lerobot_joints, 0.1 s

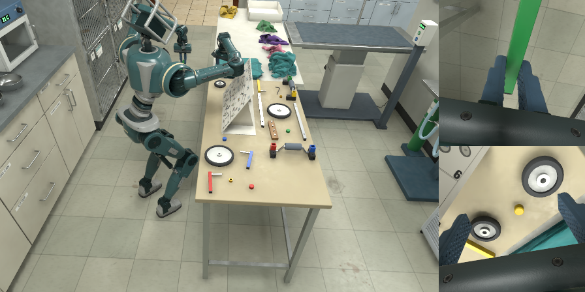R joints 100 29 -88 91 -87 93 -128, 503 -107 976, 11 0 -99, -18 98 -2, 100. L joints 128 44 -122 119 -68 74 -71, 384 173 954, 1 0 -100, -69 73 -1, 15. Torso joints 323. Base. Camera -769 -1372 1882, 53 54 -66, 73 -68 4
{"right_j1.pos": 99.7, "right_j2.pos": 29.2, "right_j3.pos": -87.9, "right_j4.pos": 91.3, "right_j5.pos": -86.9, "right_j6.pos": 93.4, "right_j7.pos": -128.4, "right_grip.pos": 91, "left_j1.pos": 127.8, "left_j2.pos": 43.7, "left_j3.pos": -121.6, "left_j4.pos": 119.3, "left_j5.pos": -68.4, "left_j6.pos": 74.3, "left_j7.pos": -71.4, "left_grip.pos": 14, "t1.pos": 322.5, "forward.pos": 0.0, "left.pos": 0.0, "turn_left.pos": 0.0}

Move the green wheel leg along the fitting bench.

{"right_j1.pos": 96.3, "right_j2.pos": 22.9, "right_j3.pos": -89.4, "right_j4.pos": 84.2, "right_j5.pos": -87.3, "right_j6.pos": 91.7, "right_j7.pos": -131.2, "right_grip.pos": 91, "left_j1.pos": 133.1, "left_j2.pos": 55.3, "left_j3.pos": -124.0, "left_j4.pos": 121.4, "left_j5.pos": -68.6, "left_j6.pos": 81.2, "left_j7.pos": -79.3, "left_grip.pos": 0, "t1.pos": 322.0, "forward.pos": -0.1, "left.pos": -0.2, "turn_left.pos": 0.0}
